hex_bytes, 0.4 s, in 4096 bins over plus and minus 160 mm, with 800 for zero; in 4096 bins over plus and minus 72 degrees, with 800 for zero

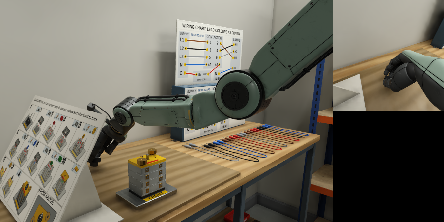R -248 332 888, -56 83 0, 3 2 100, 10, tips 20 41 148, 31 71 150, 8 70 149, -13 50 71. Base. Camera 399, 0 19 98, 100 -2 0

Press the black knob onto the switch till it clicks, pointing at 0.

73071176B8E47EC6AFFEB80080080080080080080080080080080C7F4800800800
